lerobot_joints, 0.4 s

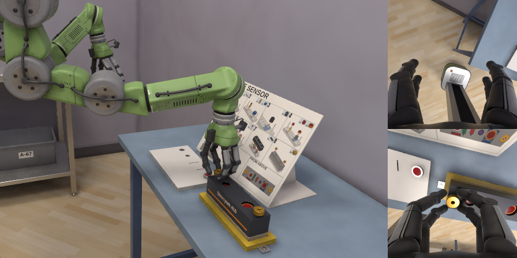R joints 19 -3 67 38 135 127 -167, 519 -349 95, 0 0 -100, 22 -97 0, 20, tips 18 -18 147, 18 18 147, -18 18 147, -18 -18 147. L joints 31 -35 80 78 124 157 -165, 406 337 191, 19 -10 -98, 28 -95 15, 126, tips 18 74 147, 18 -74 147, -18 -74 147, -18 74 147. Torso joints 826. Base. Camera -13 -1125 598, 46 80 -38, 88 -47 6
{"right_j1.pos": 19.0, "right_j2.pos": -3.5, "right_j3.pos": 67.1, "right_j4.pos": 37.8, "right_j5.pos": 135.1, "right_j6.pos": 126.6, "right_j7.pos": -166.7, "right_grip.pos": 16, "right_thumb_x.pos": 18.4, "right_thumb_y.pos": -17.5, "right_thumb_z.pos": 146.6, "right_index_x.pos": 18.4, "right_index_y.pos": 18.0, "right_index_z.pos": 146.5, "right_middle_x.pos": -18.4, "right_middle_y.pos": 17.6, "right_middle_z.pos": 146.6, "right_ring_x.pos": -18.4, "right_ring_y.pos": -17.5, "right_ring_z.pos": 146.8, "left_j1.pos": 30.8, "left_j2.pos": -35.4, "left_j3.pos": 80.1, "left_j4.pos": 78.5, "left_j5.pos": 124.2, "left_j6.pos": 156.7, "left_j7.pos": -165.3, "left_grip.pos": 100, "left_thumb_x.pos": 18.4, "left_thumb_y.pos": 74.0, "left_thumb_z.pos": 146.6, "left_index_x.pos": 18.4, "left_index_y.pos": -74.1, "left_index_z.pos": 146.5, "left_middle_x.pos": -18.4, "left_middle_y.pos": -74.1, "left_middle_z.pos": 146.5, "left_ring_x.pos": -18.4, "left_ring_y.pos": 74.1, "left_ring_z.pos": 146.5, "t1.pos": 825.8, "forward.pos": 0.0, "left.pos": 0.0, "turn_left.pos": 0.0}

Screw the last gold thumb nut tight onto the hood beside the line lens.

{"right_j1.pos": 19.0, "right_j2.pos": -3.5, "right_j3.pos": 67.1, "right_j4.pos": 37.8, "right_j5.pos": 135.1, "right_j6.pos": 126.6, "right_j7.pos": -166.7, "right_grip.pos": 6, "right_thumb_x.pos": 18.4, "right_thumb_y.pos": -11.4, "right_thumb_z.pos": 146.6, "right_index_x.pos": 18.4, "right_index_y.pos": 12.0, "right_index_z.pos": 146.5, "right_middle_x.pos": -18.4, "right_middle_y.pos": 12.6, "right_middle_z.pos": 146.6, "right_ring_x.pos": -18.4, "right_ring_y.pos": -10.4, "right_ring_z.pos": 146.9, "left_j1.pos": 30.8, "left_j2.pos": -35.4, "left_j3.pos": 80.1, "left_j4.pos": 78.5, "left_j5.pos": 124.2, "left_j6.pos": 156.7, "left_j7.pos": -165.3, "left_grip.pos": 100, "left_thumb_x.pos": 18.4, "left_thumb_y.pos": 74.0, "left_thumb_z.pos": 146.6, "left_index_x.pos": 18.4, "left_index_y.pos": -74.1, "left_index_z.pos": 146.5, "left_middle_x.pos": -18.4, "left_middle_y.pos": -74.1, "left_middle_z.pos": 146.5, "left_ring_x.pos": -18.4, "left_ring_y.pos": 74.1, "left_ring_z.pos": 146.5, "t1.pos": 825.8, "forward.pos": 0.0, "left.pos": -0.1, "turn_left.pos": 0.0}
